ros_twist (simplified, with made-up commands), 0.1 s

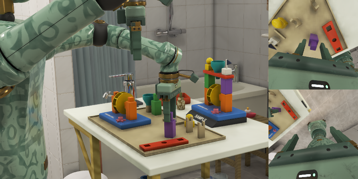R 411 14 340, 0 0 -100, 0 -100 0, 110. L 538 295 79, 0 -1 -100, -46 -89 0, 48. Base. Camera 342 -1116 485, 5 98 -21, 100 -6 -4

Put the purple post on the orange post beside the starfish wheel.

right_twist: {linear: {x: 0.000, y: 0.000, z: 0.000}, angular: {x: 0.00, y: 0.00, z: 0.00}}
right_gripper: {position: 0.110}
left_twist: {linear: {x: 0.000, y: 0.000, z: 0.000}, angular: {x: 0.00, y: 0.00, z: 0.00}}
left_gripper: {position: 0.010}
cmd_vel: {linear: {x: 0.000, y: 0.000}, angular: {z: 0.00}}
